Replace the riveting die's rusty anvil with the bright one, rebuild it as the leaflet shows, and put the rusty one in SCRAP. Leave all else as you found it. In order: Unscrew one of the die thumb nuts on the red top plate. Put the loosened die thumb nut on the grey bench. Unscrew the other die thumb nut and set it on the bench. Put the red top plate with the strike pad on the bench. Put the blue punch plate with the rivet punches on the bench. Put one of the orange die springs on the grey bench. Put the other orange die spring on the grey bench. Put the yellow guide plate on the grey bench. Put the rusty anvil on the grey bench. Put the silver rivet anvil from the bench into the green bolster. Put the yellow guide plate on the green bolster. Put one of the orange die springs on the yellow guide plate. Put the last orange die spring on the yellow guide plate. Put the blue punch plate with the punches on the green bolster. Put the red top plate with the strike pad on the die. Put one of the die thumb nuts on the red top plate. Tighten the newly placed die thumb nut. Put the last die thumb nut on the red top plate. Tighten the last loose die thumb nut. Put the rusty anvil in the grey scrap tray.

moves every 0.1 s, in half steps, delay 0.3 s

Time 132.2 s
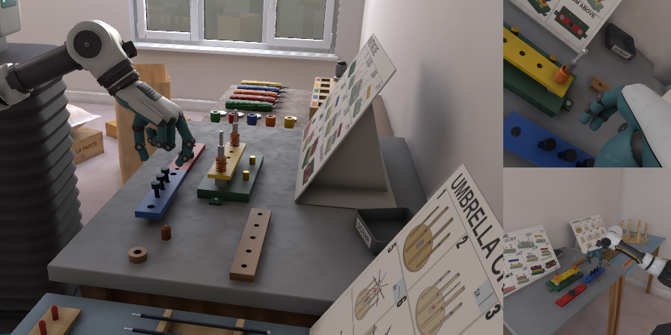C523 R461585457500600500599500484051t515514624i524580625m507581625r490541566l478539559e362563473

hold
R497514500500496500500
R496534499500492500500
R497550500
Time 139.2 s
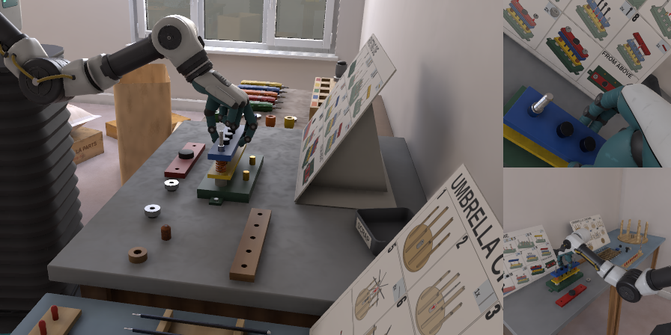C523 R490584485500600497599500485038t515521624i524574625m506574625r490543556l478542551e394563510

Rt500493500i500503500m500503500r500498506l501498506
Rt500497500r500498505l500499504
R496496502t500501500l500499503
R496478502r500501504l500500502
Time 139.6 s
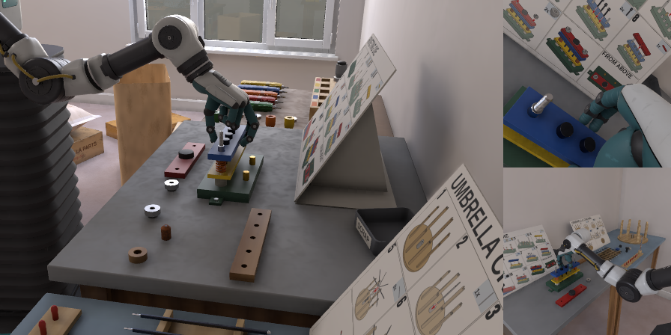C523 R490584485500600497599500485049t515515624i524580625m506579626r490542556l478541551e394563510

R496454502r500500504
R499430502r500501503l501500502
R498418503r500500502l501500502
R478424521
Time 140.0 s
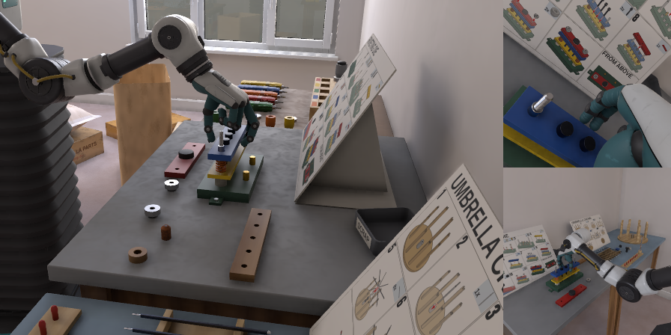C523 R490584485499600497599500485053t515512624i524580625m506580626r490540561l478540555e394563510

R448442546503502500500l500500501
R426468564
R417488572503500500500l500499501
R422520568504500501500
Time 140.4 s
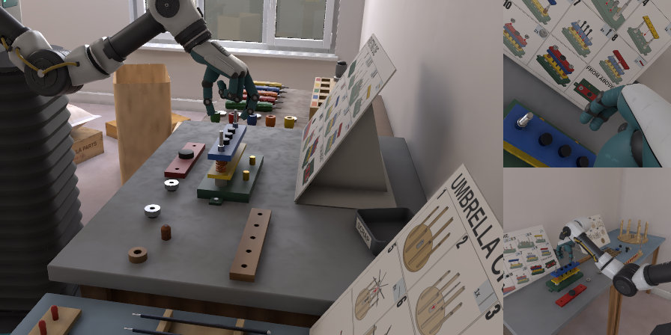C523 R489570486500600497599500485052t515513624i524580625m506580626r490541565l478540558e398559509

R429548563
R448578546l501500500
R468596528
R484598513
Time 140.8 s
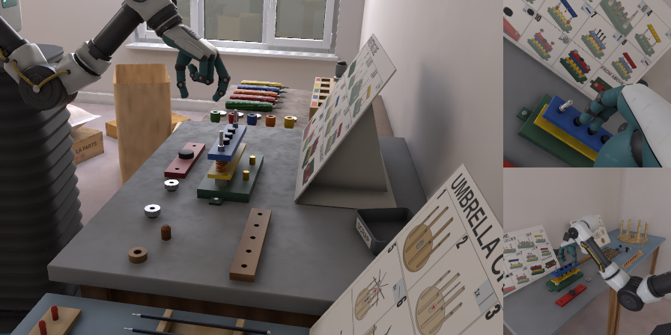C523 R473566500501600499599499484052t515513624i524580625m506580626r490541566l478539559e390569516

R493584505
R498554503
R498520503
hold
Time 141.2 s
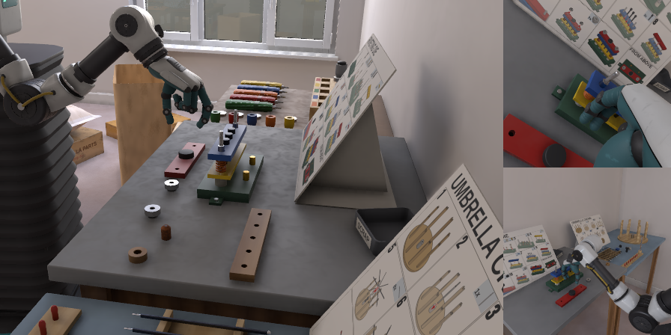C523 R466582507500600499599500484052t515513624i524580625m506580626r490541566l479539559e377580522

hold
R499514502
R499534502
R496550502
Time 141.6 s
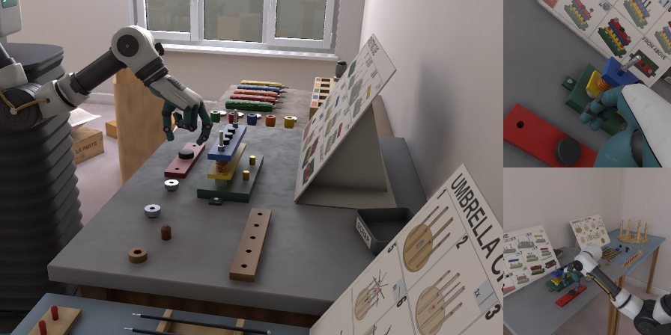C523 R466592507500600500599500484052t515513624i524580625m506580626r490541566l479539559e373582522

R499550502
R499532502
R499510502
hold
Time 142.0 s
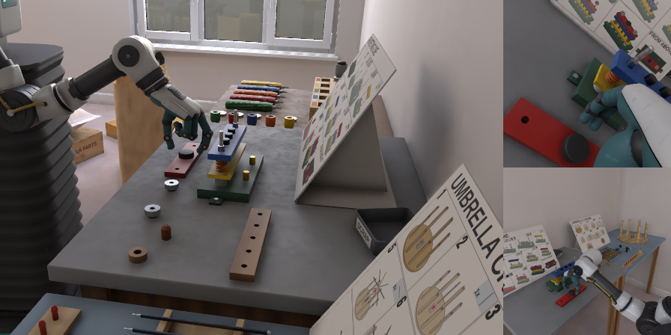C523 R466599507500600500599500484052t515513624i524580625m506580626r490541566l479539559e370583522

Rt500506500i500494500m500494500
Rt500512500i500488500m500488500
Rt500512500i500488500m500488500
Rt501502499i500499499m500499499
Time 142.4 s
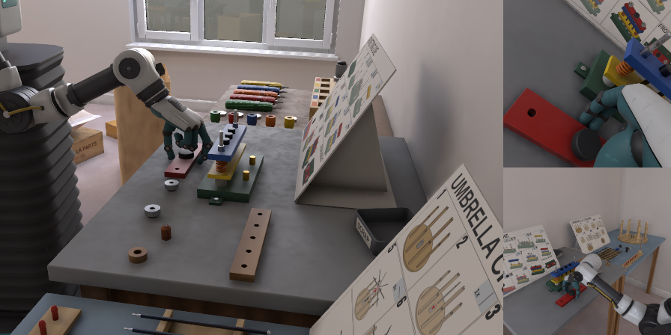C523 R466603507500600500599500484052t515513624i524580625m506580625r490541566l479539559e369584523

Rt501514497i499495498m500495497r500500498l500501498
Rt502526492i498489497m499489495r500500497l501500497
Rt503530491i498486497m499486495l501500497
Rt503530491i499484497m499484495r500500497l501500498
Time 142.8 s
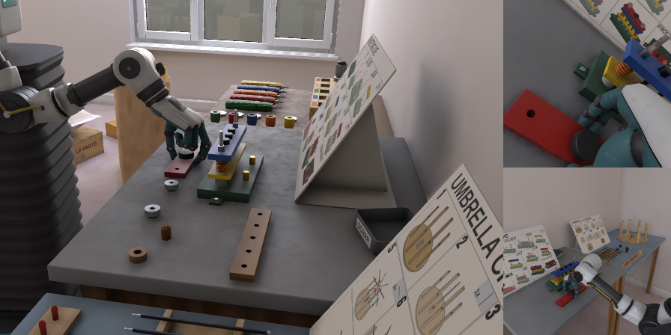C523 R466603507500600500599500484040t515518625i524574626m507574626r490541566l479539559e369584523

Rr500500497l500500498
Rl500500498
Rr500500497l500500498
R498492503
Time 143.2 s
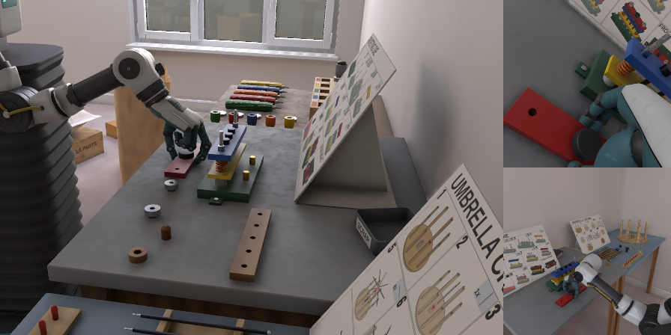C523 R466603507500600500599500484038t515521624i523574625m506574625r490540563l479539556e369584523

R498476503500498500500r500501497l500501498
R499454502
R501416498
R504388498i498484496r500501498l500501499
